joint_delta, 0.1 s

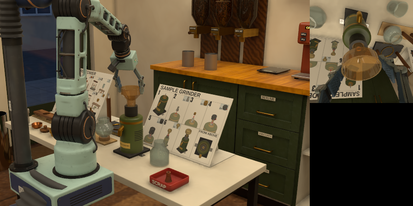R joints -26 -1 0 113 0 41 0, 471 218 293, 41 21 -89, -44 90 0, 88. Torso joints 246. Base. Camera -605 -959 656, 70 67 -26, 69 -72 0

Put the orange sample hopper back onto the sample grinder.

R500504500506500491500486 B500500500
